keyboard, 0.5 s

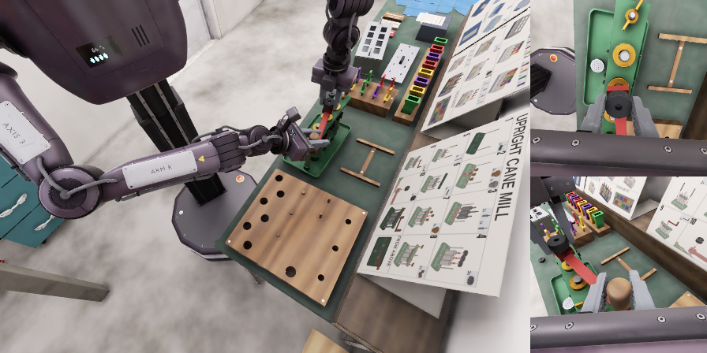R 101 560 445, 80 47 37, 42 0 -91, 28. L 144 561 581, 0 100 0, 86 0 -52, 33. Base. Camera 766, -8 86 51, 100 9 0

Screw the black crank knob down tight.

L> a1 q56 z15
